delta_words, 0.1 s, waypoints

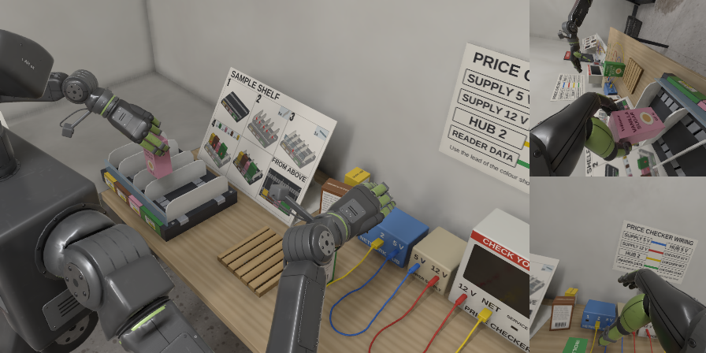R 174 625 718, 19 73 66, 75 -54 38, 96, tips 15 -12 123, 21 106 124, 4 106 125, -13 107 122, -28 104 102. L -268 677 1018, 48 77 43, -67 0 74, 46, tips 16 -12 124, 24 -73 125, 7 -73 125, -10 -43 55, -22 -42 51. Base. Camera 887, 0 61 80, 100 0 0

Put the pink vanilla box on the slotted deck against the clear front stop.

R right 0 tipaway 0t500500500r500500500 L left 42 down 8 away 6 tipleft 1 close 14t500481497i499511498m500510497r500500500l501501501 B500500500
